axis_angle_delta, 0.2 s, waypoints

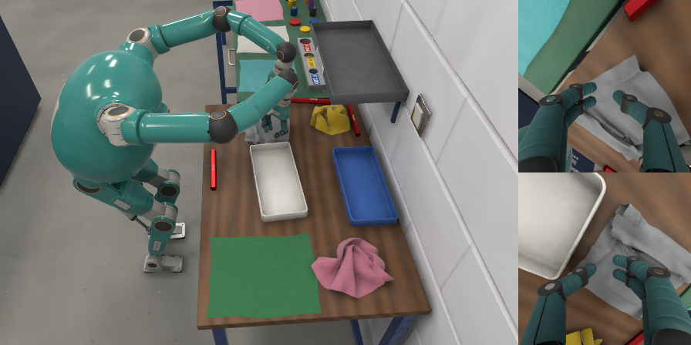R 565 -93 46, -18 7 -98, -63 76 17, 23, tips 0 -21 145, 12 20 147, -12 19 146. L 578 78 47, -19 9 -98, 66 -73 -19, 23, tips 0 21 146, 12 -19 147, -12 -19 147. Base. Camera 460 -1210 1045, 3 68 -74, 100 -6 -1

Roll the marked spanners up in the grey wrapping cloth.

right position: 0.5 0.0 0.0; rotation: -0.18 -0.16 -0.97 8.8; gripper: 2.4; thumb: 0.0 -0.1 0.0; index: 0.0 0.1 0.0; middle: 0.0 0.1 0.0
left position: 0.7 -0.1 0.0; rotation: -0.19 -0.17 -0.97 8.3; gripper: 2.5; thumb: 0.0 0.1 0.0; index: 0.0 -0.1 0.0; middle: 0.0 -0.1 0.0
